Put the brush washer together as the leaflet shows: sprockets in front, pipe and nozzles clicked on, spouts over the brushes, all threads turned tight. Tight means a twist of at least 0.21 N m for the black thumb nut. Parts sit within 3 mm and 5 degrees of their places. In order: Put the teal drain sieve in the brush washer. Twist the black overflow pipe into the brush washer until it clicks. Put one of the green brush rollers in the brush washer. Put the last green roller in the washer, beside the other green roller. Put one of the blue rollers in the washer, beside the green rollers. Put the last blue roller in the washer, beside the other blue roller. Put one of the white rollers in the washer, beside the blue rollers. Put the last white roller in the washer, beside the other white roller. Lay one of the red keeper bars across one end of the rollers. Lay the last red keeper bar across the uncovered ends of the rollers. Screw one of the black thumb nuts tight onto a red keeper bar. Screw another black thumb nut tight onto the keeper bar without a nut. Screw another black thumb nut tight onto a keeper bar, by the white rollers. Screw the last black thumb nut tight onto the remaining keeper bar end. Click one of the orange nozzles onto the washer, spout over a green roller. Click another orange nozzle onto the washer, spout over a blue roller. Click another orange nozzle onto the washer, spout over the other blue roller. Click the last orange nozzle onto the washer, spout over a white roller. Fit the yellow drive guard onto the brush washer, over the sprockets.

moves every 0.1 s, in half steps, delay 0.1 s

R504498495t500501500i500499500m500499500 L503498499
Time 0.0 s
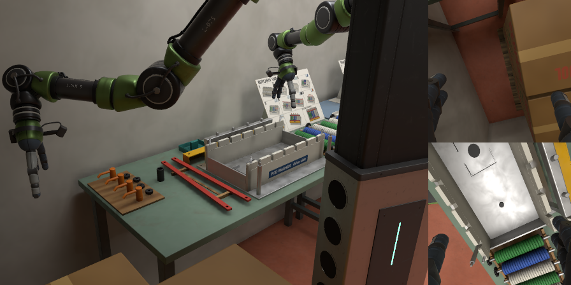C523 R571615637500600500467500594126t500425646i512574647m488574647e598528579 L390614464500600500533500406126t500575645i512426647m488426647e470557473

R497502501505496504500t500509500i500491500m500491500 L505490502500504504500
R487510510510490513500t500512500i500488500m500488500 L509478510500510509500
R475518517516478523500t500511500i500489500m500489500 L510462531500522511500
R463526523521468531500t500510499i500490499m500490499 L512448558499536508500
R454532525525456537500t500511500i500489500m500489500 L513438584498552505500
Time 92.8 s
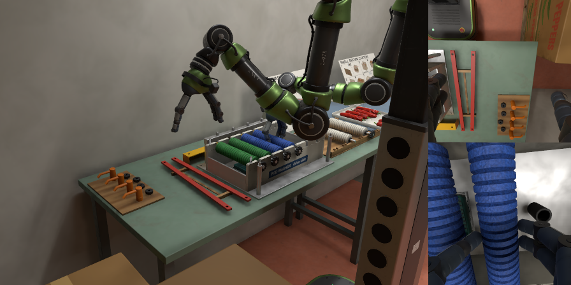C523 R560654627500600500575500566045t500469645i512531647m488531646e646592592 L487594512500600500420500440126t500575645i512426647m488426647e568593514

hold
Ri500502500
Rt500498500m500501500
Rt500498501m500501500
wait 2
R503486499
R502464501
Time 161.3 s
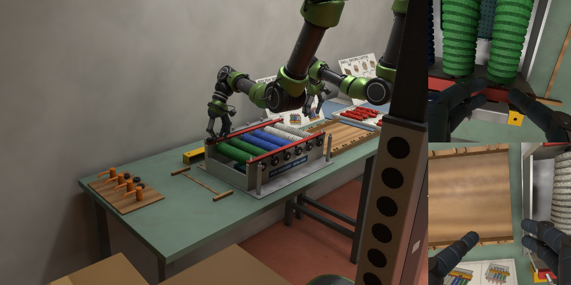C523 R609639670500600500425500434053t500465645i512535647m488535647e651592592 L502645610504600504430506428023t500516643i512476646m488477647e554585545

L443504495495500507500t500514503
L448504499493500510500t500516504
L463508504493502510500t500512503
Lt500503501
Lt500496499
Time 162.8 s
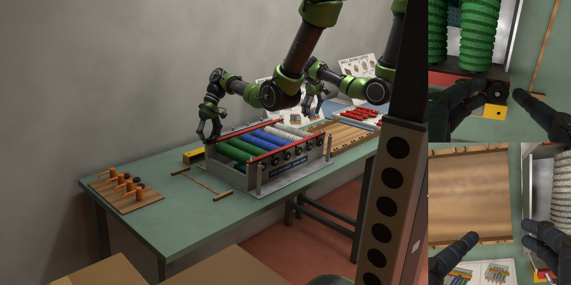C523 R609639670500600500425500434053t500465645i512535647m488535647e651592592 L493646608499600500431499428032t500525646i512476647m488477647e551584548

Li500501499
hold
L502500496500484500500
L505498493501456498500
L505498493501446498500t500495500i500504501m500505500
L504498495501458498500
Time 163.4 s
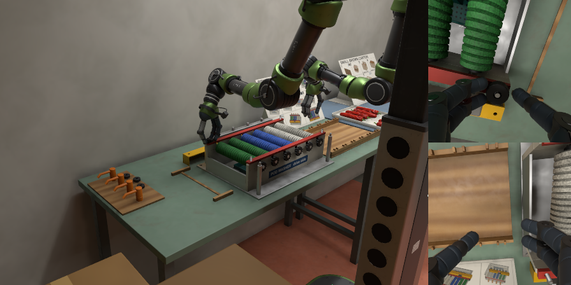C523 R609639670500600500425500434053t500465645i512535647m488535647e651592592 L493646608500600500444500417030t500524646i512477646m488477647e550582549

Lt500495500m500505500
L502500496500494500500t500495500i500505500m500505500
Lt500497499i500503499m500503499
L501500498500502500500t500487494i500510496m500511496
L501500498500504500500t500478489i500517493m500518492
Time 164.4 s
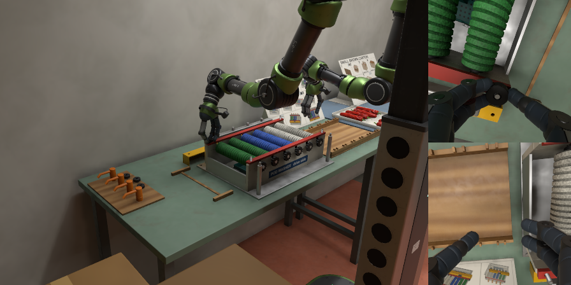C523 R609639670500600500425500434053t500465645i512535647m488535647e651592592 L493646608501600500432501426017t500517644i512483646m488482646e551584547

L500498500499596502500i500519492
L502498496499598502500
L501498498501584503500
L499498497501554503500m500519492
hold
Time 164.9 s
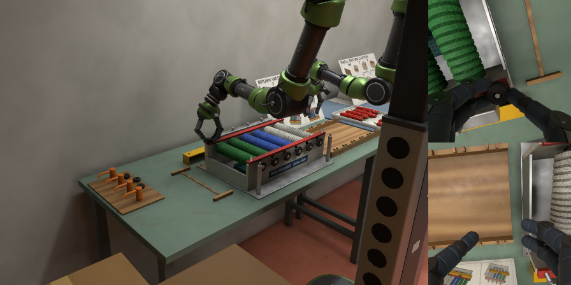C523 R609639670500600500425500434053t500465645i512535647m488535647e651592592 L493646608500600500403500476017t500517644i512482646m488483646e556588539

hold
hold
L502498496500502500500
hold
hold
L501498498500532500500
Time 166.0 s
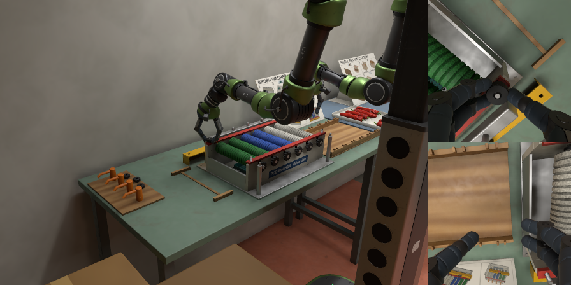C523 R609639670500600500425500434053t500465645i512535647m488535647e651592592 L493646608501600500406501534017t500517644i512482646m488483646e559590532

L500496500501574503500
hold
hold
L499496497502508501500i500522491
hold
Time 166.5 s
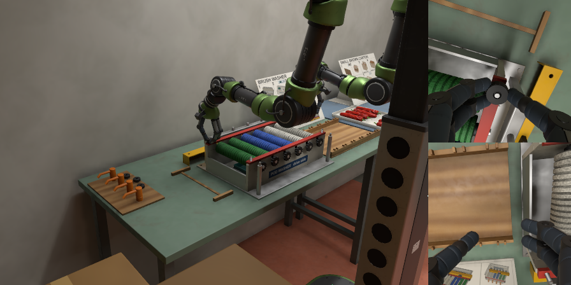C523 R609639670500600500425500434053t500465645i512535647m488535647e651592592 L493646609500600500421501561017t500517644i512481646m488483646e560590530

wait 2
Lt500488495i500512496m500510496
Lt500499500i500501500m500501500
Lt500501500i500499500m500499500
Lt500503500i500498500m500497500
Lt500503500i500497500m500497500
Lt500505500i500496500m500495500
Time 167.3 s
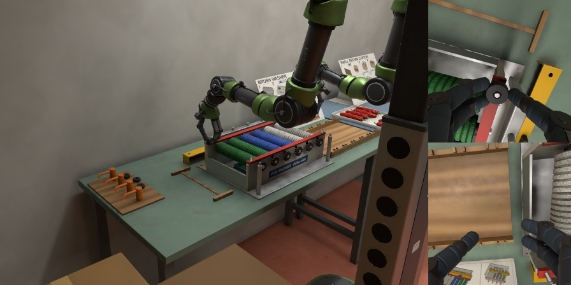C523 R609639670500600500425500434053t500465645i512535647m488535647e651592592 L493646609500600500422500562023t500520644i512479647m488480646e560590529

Lt500505501m500495500
Lm500495500
Lt500503501m500498500
hold
hold
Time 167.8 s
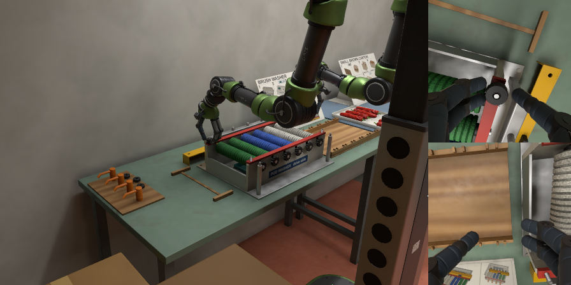C523 R609639670500600500425500434053t500465645i512535647m488535647e651592592 L493646609500600500422500563034t500526646i512475647m488475646e560590529

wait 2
R501498498
R509498491 L502490496500498500500
R522496475 L499474493500494500500
R535498461 L495466482500482500500
R544496450 L487470466500466500500
R544498450 L481482450500446500500
R540498454 L474492440500432500500
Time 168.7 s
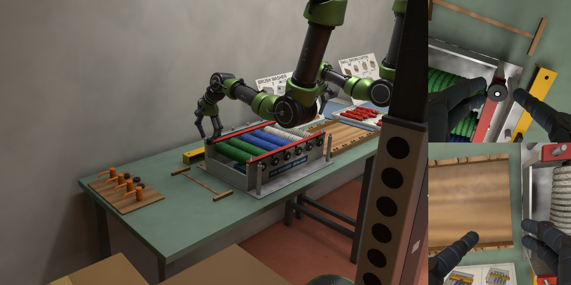C523 R614639664500600500425500434053t500465645i512535647m488535647e657593585 L492642606500600500415500553034t500526646i512475647m488475646e561591528

R528498466 L473498438500422500500
L473502438500418500500
L475506439499416502500
R503500497 L474508440497416501500
L475508443497416501500
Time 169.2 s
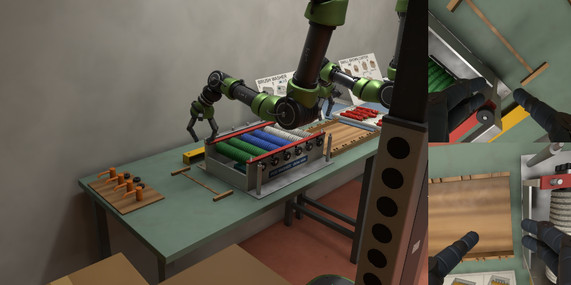C523 R618639659500600500425500434053t500465645i512535647m488535647e660593581 L486642593500600501400500502034t500526646i512475647m488475646e560591527

L477510444500416500500
L477512444500416500500
L477514444499416502500
L477516444497416501500
L476518446498416499500
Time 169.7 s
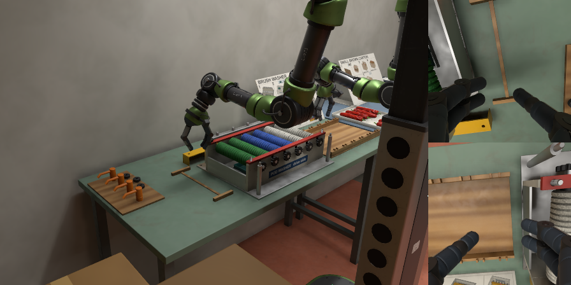C523 R618639659500600500425500434053t500465645i512535647m488535647e660593581 L482645582500600501416501446034t500526646i512475647m488475646e556590530

L478522446498416499500
L479526449498420499500
L480528452498426499500
L483530455500432500500
L484530462500440500500
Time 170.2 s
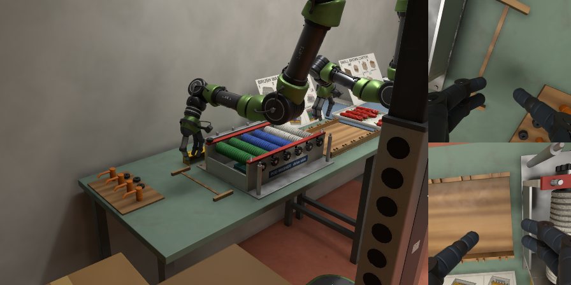C523 R618639659500600500425500434053t500465645i512535647m488535647e660593581 L477650572500600500457500410034t500526646i512475647m488475646e550588532

L488532468500448500500
L491530476500458500500
L495528482500466500500
L499520488498476499500
hold
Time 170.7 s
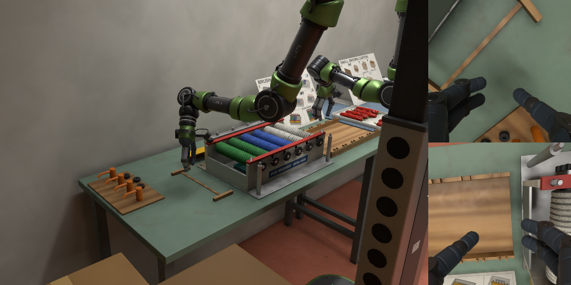C523 R618639659500600500425500434053t500465645i512535647m488535647e660593581 L475656567500600501488501401034t500526646i512475647m488475646e545586533

hold
hold
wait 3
L503498499
L505498498
hold
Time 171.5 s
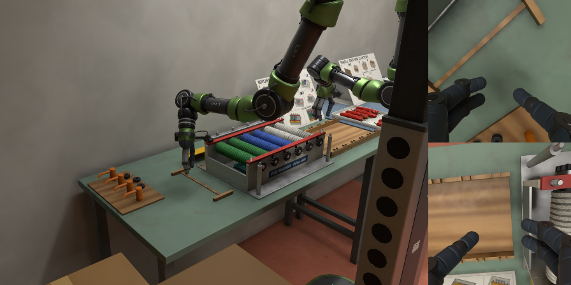C523 R618639659500600500425500434053t500465645i512535647m488535647e660593581 L475657566500600500492500400034t500526646i512475647m488475646e545586534

hold
hold
hold
B502503500
B509510500
B520521500
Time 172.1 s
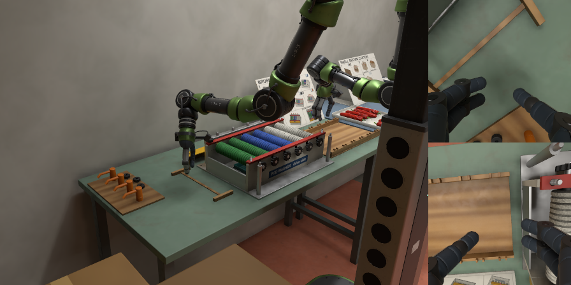C523 R617639659499600500425500434053t500465645i512535647m488535647e658593581 L474656566500600500492500400034t500526646i512475647m488475646e543586533

B529532500
B536540499
B540544499
B541544500
B538542500
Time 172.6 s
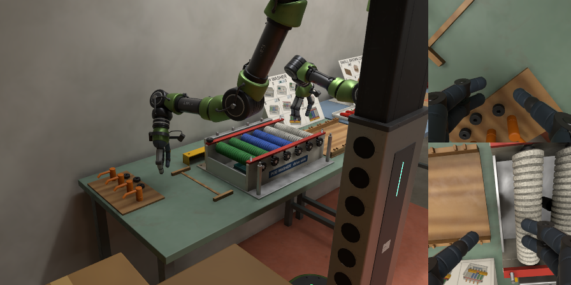C523 R588639660500600500425500434053t500465645i512535647m488535647e630593582 L445658567501600500492500400034t500526646i512475647m488475646e515586535

B532536500
L510492498501500503500 B524527499
B514515500
hold
hold
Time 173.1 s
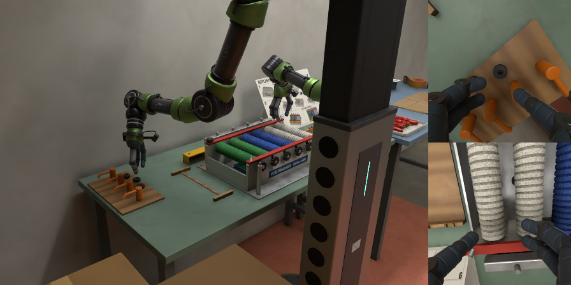C523 R572639660500600500425501434053t500465645i512535647m488535647e614593582 L428657567500600500492500400034t500526646i512475647m488475646e500587534

hold
hold
hold
hold
hold
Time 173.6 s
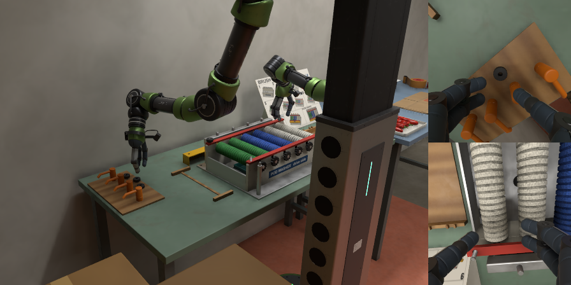C523 R573639661500600500425500434053t500465645i512535647m488535647e614593582 L429657568500600500492500400034t500526646i512475647m488475646e500586535

hold
hold
hold
hold
L500500500
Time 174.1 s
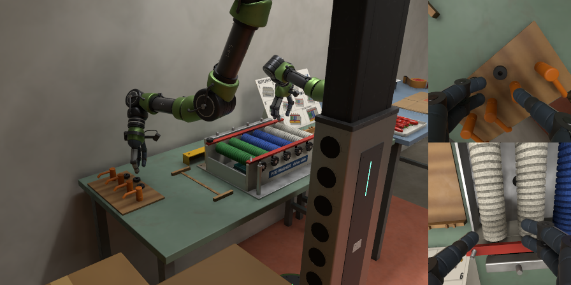C523 R573639660500600500425500434053t500465645i512535647m488535647e615593582 L430657568500600500492500400034t500526646i512475647m488475646e500586535

hold
L501500498
L502510495
L504524491500498500500
L504534491
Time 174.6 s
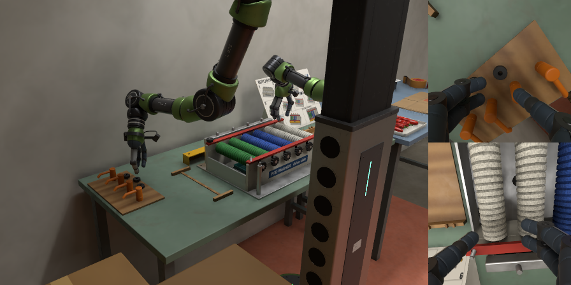C523 R573639660500600500425500434053t500465645i512535647m488535647e615593582 L430658567500600500492500400034t500526646i512475647m488475646e500586534

L503536493
L502526495
L502514496
hold
hold
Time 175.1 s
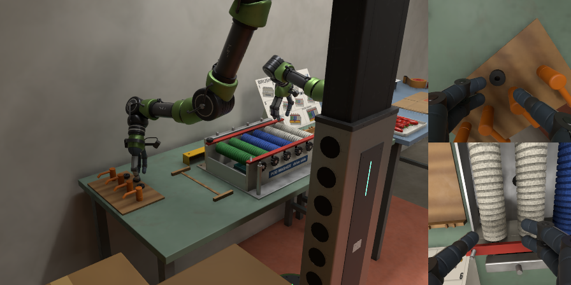C523 R573639660500600500425500434053t500465645i512535647m488535647e614593582 L430663566500600500493500400034t500526646i512475647m488475646e499586535

hold
L503512499
L502528501500498500500
L502542501
L502548501
L502546501
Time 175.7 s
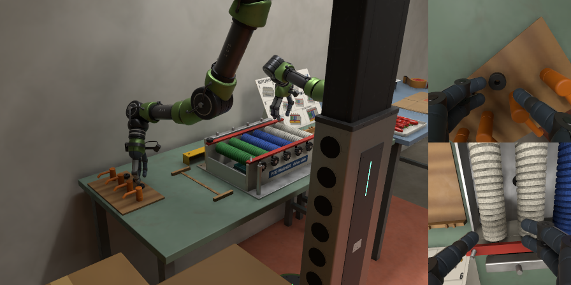C523 R573639660500600500425500434053t500465645i512535647m488535647e614593582 L430669567500600500494500400034t500526646i512475647m488475646e497585536

L503540499
L503530499
L503522499
hold
L503506499
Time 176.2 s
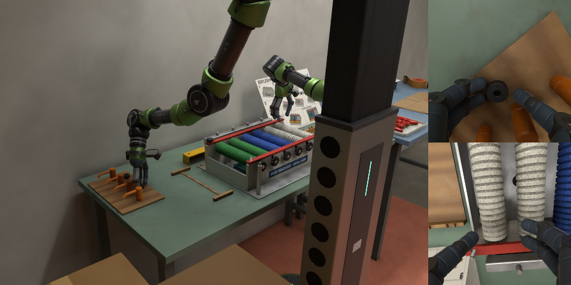C523 R573639660500600500425500434053t500465645i512535647m488535647e615593582 L430676567500600500494500400034t500526646i512475647m488475646e495584538

hold
Lt500496500i500504500m500504500
Lt500490500i500510500m500511500
Lt500496499i500503499m500502499
Lt500497500i500502500m500502500
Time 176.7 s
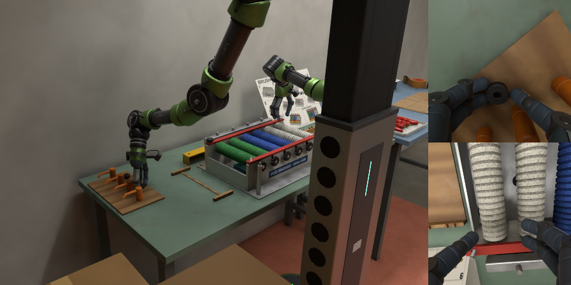C523 R573639660500600500425500434053t500465645i512535647m488535647e615593582 L430676567500600500494500400022t500520646i512481647m488481647e495584538

Lt500498500i500501500m500501500
Lt500493498i500506499m500506499
Lt500488496i500510498m500510498
Lt500487495i500511497m500511497
Lm500510497
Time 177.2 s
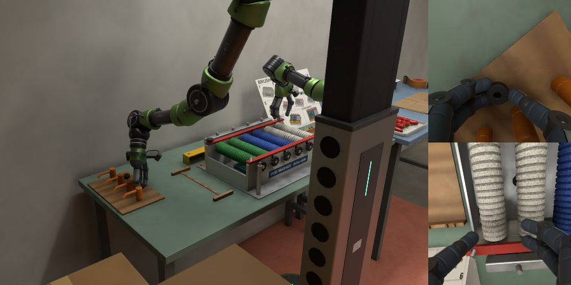C523 R573639660500600500425500434053t500465645i512535647m488535647e615593582 L430676567500600500494500400019t500518645i512482647m488482647e495584538

Li500510496
hold
hold
L507480499501496503500
L518458499504492506500
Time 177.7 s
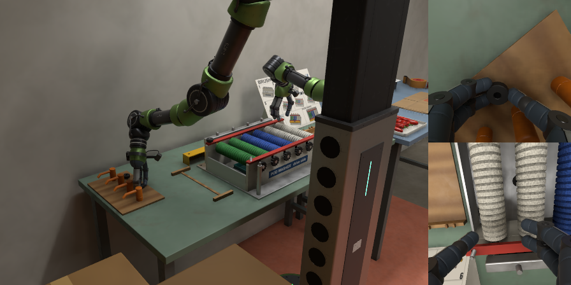C523 R573639660500600500425500434053t500465645i512535647m488535647e615593582 L430675567500600500494500400018t500517645i512482646m488482646e495584538

L545438498512480516500
L576426496519470526500
L608422493531456533500
L629420491540448537500
L643422489550442531500
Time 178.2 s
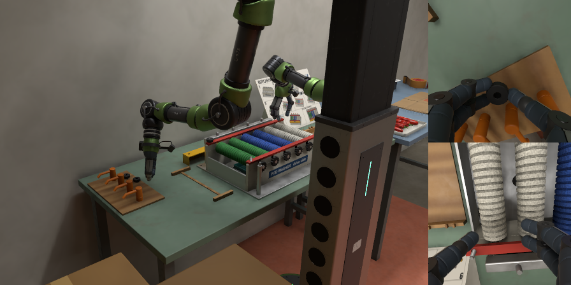C523 R573639660500600500425500434053t500465645i512535647m488535647e615593582 L444662567481597512514515402018t500517645i512482646m488482646e518592522

L649426489554438522500
L653432491556436507500
L656436493555436494500
L657440491554436478500
L657444491552438466500
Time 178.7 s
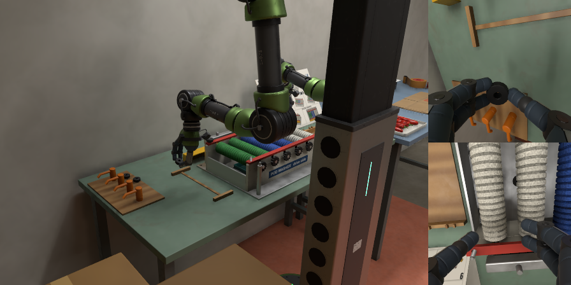C523 R573639661500600500425500434053t500465645i512535647m488535647e614593582 L474648566464587534550548428018t500517645i512482646m488482646e544590497

L656446493543440453500
L656450494533442445500
L655454496519444436500
L652458497508448433500
L648464498491450437500
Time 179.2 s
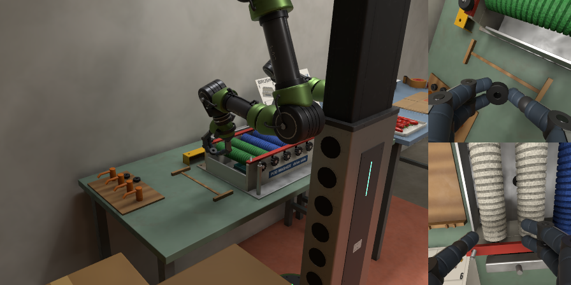C523 R573639660500600500425500434053t500465645i512535647m488535647e614593582 L505639565480589540588535467018t500517645i512482646m488482646e554583481

L638470500475454443500
L620480501461460454500
L600488501455468467500
L576498501454476480500
L558504502458484490500
